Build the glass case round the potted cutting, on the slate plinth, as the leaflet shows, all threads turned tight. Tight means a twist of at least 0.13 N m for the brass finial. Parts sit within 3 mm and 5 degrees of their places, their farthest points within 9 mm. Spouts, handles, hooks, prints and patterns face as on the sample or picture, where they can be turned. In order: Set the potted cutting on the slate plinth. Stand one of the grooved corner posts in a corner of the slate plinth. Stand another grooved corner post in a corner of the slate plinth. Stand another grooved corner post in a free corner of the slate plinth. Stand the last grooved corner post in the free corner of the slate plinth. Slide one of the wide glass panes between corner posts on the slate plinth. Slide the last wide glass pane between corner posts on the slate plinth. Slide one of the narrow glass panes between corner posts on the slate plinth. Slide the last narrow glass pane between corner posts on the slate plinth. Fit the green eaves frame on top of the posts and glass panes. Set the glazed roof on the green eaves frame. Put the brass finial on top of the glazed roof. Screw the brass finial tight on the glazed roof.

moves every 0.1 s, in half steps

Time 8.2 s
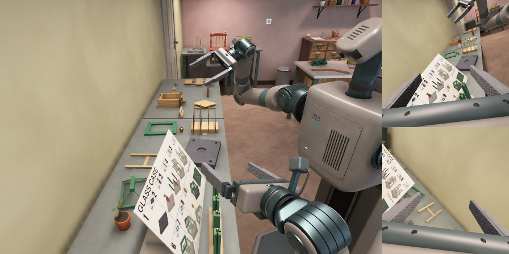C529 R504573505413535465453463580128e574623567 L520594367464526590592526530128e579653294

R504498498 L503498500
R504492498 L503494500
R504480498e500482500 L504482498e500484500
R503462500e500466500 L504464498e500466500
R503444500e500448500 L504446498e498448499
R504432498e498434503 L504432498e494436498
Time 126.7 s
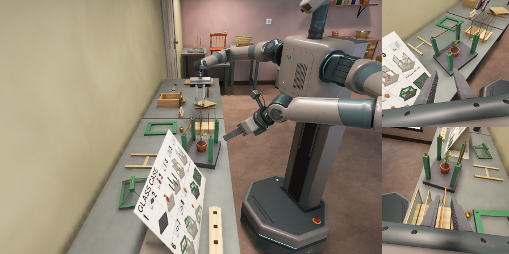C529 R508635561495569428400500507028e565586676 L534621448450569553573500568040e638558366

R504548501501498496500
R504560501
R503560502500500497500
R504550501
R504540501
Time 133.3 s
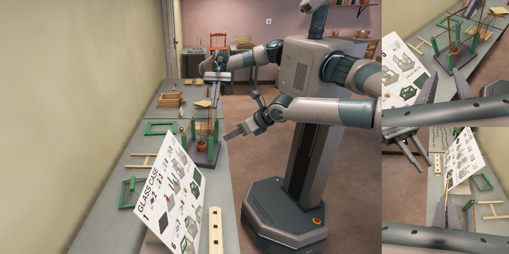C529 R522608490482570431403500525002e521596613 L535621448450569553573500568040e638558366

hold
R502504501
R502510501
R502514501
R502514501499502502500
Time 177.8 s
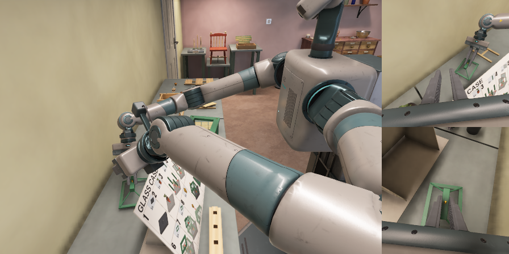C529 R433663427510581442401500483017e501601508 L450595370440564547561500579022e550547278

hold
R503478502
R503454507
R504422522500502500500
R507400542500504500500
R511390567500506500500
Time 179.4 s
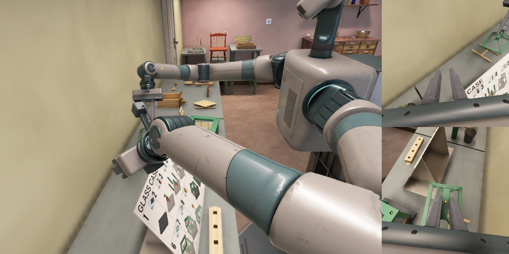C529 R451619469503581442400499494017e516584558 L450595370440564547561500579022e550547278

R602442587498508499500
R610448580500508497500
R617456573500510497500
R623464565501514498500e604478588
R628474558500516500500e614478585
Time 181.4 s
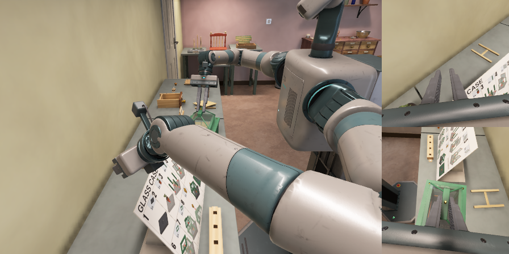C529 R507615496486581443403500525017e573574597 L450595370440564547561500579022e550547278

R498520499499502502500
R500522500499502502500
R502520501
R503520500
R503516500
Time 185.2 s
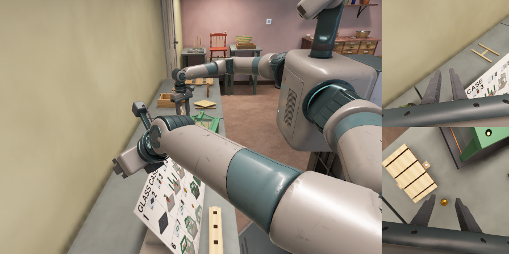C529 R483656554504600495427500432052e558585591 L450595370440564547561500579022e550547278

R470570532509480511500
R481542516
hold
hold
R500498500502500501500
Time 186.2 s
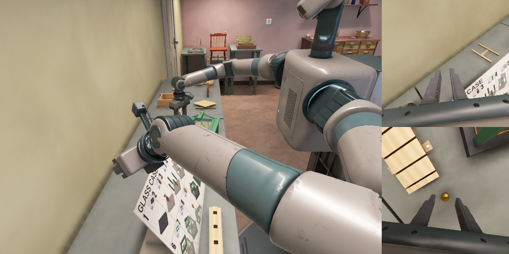C529 R478668559500600500433500426052e557588589 L450595370440564547561500579022e550547278

R502544501
R502540501
R502534501
hold
hold
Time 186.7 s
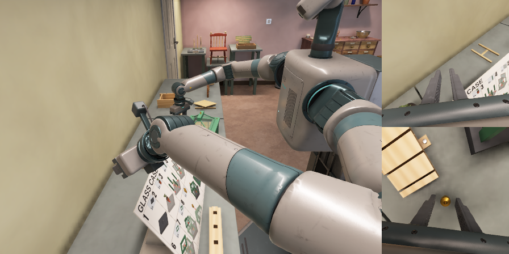C529 R478676559500600500433500426052e557591588 L450595370440564547561500579022e550547278

hold
R503500500500500500471
hold
hold
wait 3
R501478498
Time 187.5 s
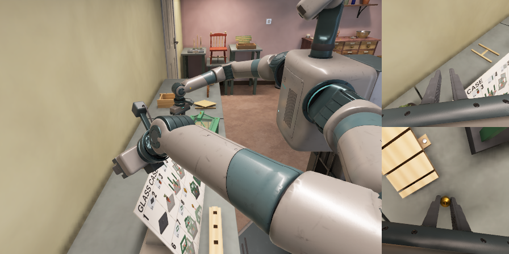C529 R478676559500600500433500426025e557591588 L450595370440564547561500579022e550547278

R503456495500498500500
R508420486500490500500
R517394473500480500500
R523378457500472500500
R526372445500466500500
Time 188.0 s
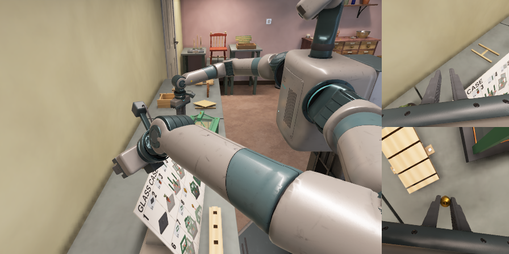C529 R480661556500600500439500420025e558586590 L450595370440564547561500579022e550547278

R527374434500462500500
R528374429500464500500
R530378423501466498500
R531382419501470498500
R535388412500474497500e457466484
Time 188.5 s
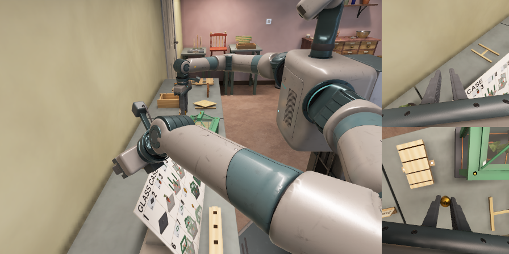C529 R485639543499600501459500409025e555579590 L450595370440564547561500579022e550547278

R540394406498478499500
R544402399498482499500
R550410395500484500500e444454472
R554422389500486500500e440440470
R559432385498488499500e440430467
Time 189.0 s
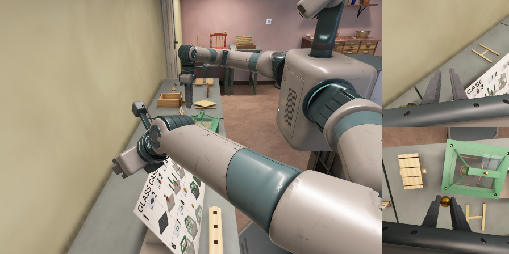C529 R494617521499600501473501404025e545570586 L450595370440564547561500579022e550547278

R565446384498490499500e434446458
R565458387500492497500e432460454
R558476404498494499500
R546492427
R528500456498498499500
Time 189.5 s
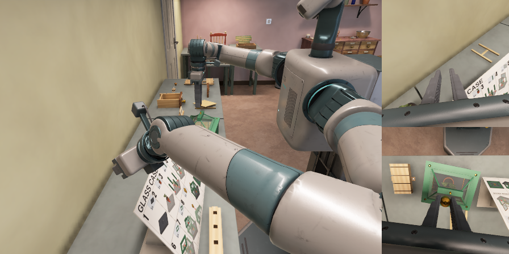C529 R506609500499600501479501402025e533562578 L450595370440564547561500579022e550547278

hold
R507500493
R504498498498500499500
R503498500
hold
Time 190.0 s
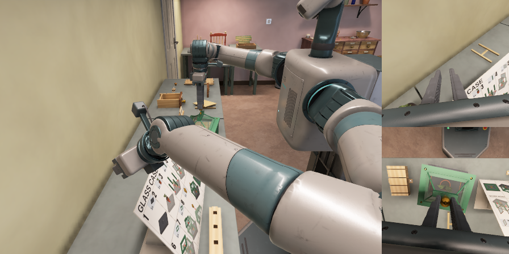C529 R507610498499600501479500402025e531562576 L450595370440564547561500579022e550547278

R502504501
R503512502498500499500
R503518502
R503518502
R502518501
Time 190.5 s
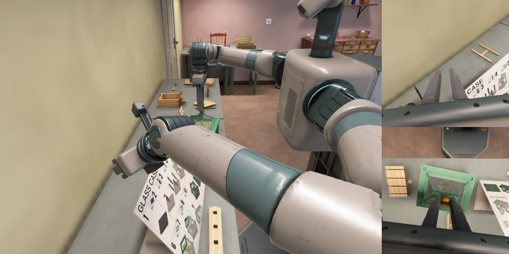C529 R508612498500600500479500402025e532564577 L450595370440564547561500579022e550547278

R502516501
R502514501
hold
hold
hold
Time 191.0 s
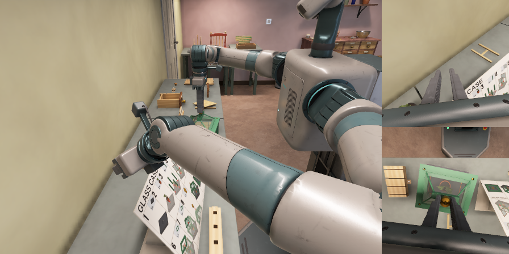C529 R507614498500600500479500402025e532565577 L450595370440564547561500579022e550547278

R502500501500546500500
R502500501500590500500
R502500501500628500500e502490504
R502500501499642502500
R502500501499644502500
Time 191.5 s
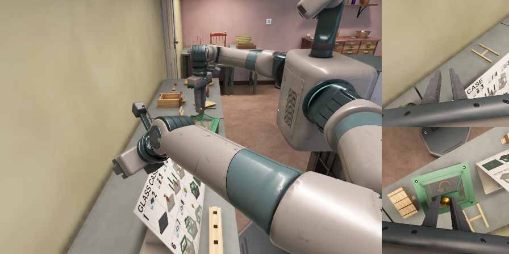C529 R507614498500600500429500429025e533564577 L450595370440564547561500579022e550547278

R502500501500646500500
R502500501500646500500e500490500
R502500501500646500500
R503500500499644502500
R503500500499644502500e502490501
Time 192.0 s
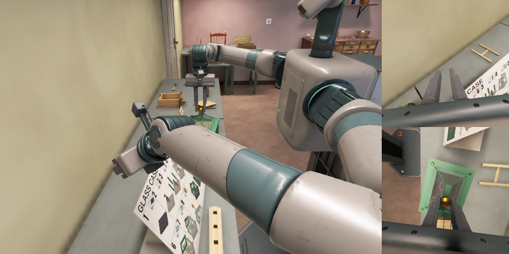C529 R507615498500600500403500524025e533562578 L450595370440564547561500579022e550547278

R503500500499646502500
R503500502500646500500
R503500502500646500500e502484501
R503500502500644500500
R503500502500646500500
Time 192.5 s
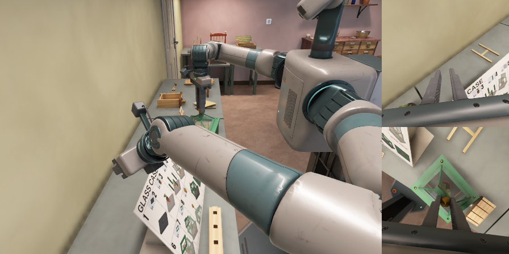C529 R507615498499600500460499592025e533559578 L450595370440564547561500579022e550547278

R503500502500646500500
R503500502500646500500
R504500501500644500500e500490500
R503500500500644500500
R504500501500644500500
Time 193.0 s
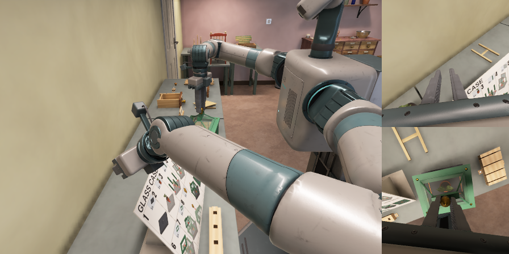C529 R508615498500600501565500576025e534557578 L450595370440564547561500579022e550547278

R502500501500646500500
R502500501500638500500e502488501
R502500501500602500500
R502500501500558500507
hold
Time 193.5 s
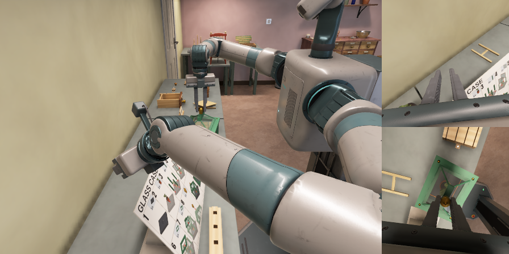C529 R508615498500600500600500502027e534555578 L450595370440564547561500579022e550547278

hold
hold
R503498500500492500500
R504498501500456500500
R503500500500412500500
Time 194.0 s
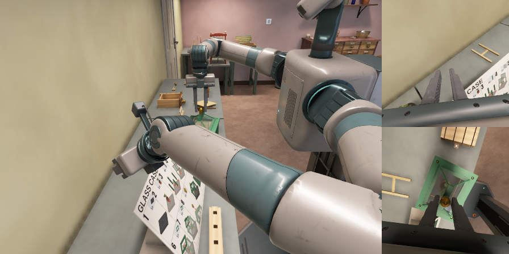C529 R508615498501600501600499505032e534555578 L450595370440564547561500579022e550547278

R502500501499376502500
R502500501499362502500e500508500
R502498501500358500500
R503498502502356501500
R503498500502356501500
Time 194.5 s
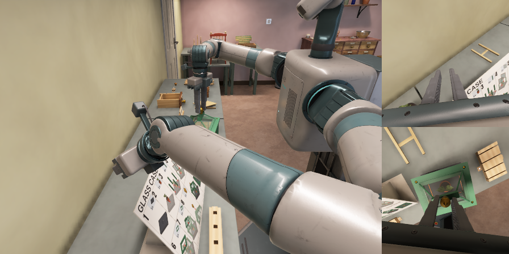C529 R508615498500600501565500576032e533557578 L450595370440564547561500579022e550547278

R503500500500356500500
R502498501500356500500e498510499
R502500501500356500500
R502498501500356500500
R503500500500356500500
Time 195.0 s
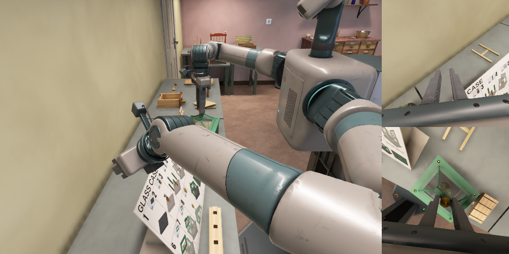C529 R508615498499600500460499592032e533560578 L450595370440564547561500579022e550547278

R503498500500356500500
R502498501500356500500e500508500
R502498501500358500500
R503500502500358500500
R504500501500356500500
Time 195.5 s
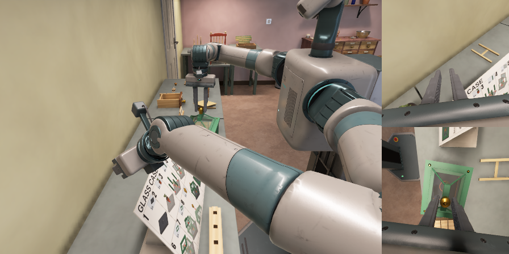C529 R508615498499600500401499515032e533562578 L450595370440564547561500579022e550547278

R502498501500356500500
R502498501500356500500e497510498
R502498501500356500500
R503498500500356500500
R503498500500356500500
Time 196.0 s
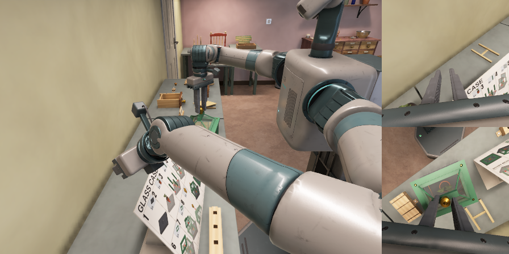C529 R508615498500600499435499424032e533564578 L450595370440564547561500579022e550547278

R503500500500356500500e495510497
R502500501500356500500
R503500502502358501500
R503498502502364501500
R503498502502402501500
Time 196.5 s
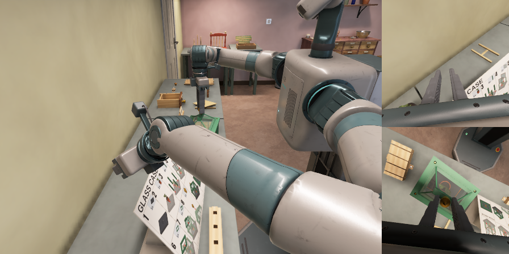C529 R508615498500600500530500404032e532567577 L450595370440564547561500579022e550547278

R502498501500444500500
hold
R503500500500496500491
hold
hold
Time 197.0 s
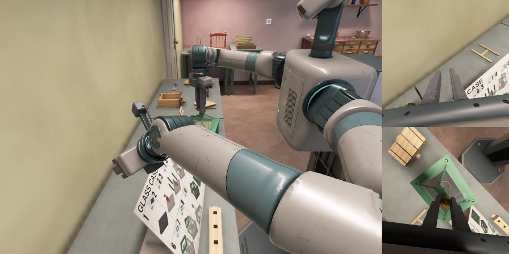C529 R508615498500600500552500414025e532568577 L450595370440564547561500579022e550547278

hold
hold
hold
R502498501500544500500e502494504
R502498501500590500500
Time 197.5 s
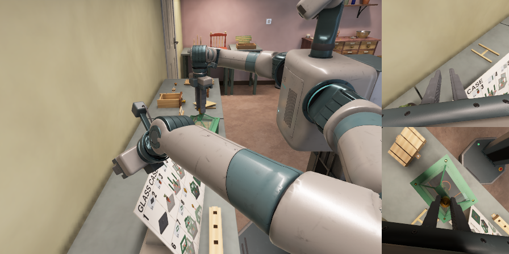C529 R508615498500600500551500414025e532567577 L450595370440564547561500579022e550547278

R502498501500626500500
R502498501500640500500e502488501
R502498501500642500500
R502498501499644502500
R503498500499644502500
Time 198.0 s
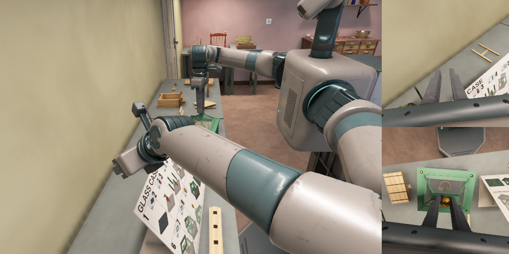C529 R508615498500600500458500409025e533565577 L450595370440564547561500579022e550547278

R503498500499644502500e502490504
R502500501500644500500
R502500501500642500500
R502498501500644500500e500490500
R502498501499644502500
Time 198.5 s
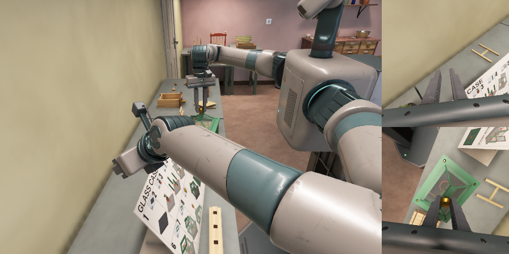C529 R508615498500600500401500487025e533563578 L450595370440564547561500579022e550547278

R502498501499644502500e503482502
R502498501499642502500
R502498501500642500500
R503500502500644500500
R502498501500644500500
